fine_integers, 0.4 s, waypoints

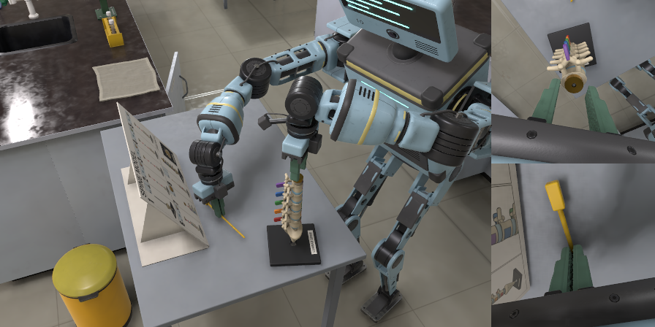R 660 -136 23, -1 20 -98, -100 -5 0, 3. L 561 79 294, 0 0 -100, -89 -45 0, 35. Base. Camera 1137 655 1057, -44 -60 -67, -80 61 -2
65960,-13576,2310,-21719,20565,2204,315,56107,7905,29382,26745,-16402,31,3469,0,0,0

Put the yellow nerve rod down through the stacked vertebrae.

63422,-12751,2499,-20629,21546,2061,626,56115,13966,31643,26786,-16321,35,3469,0,-30,5
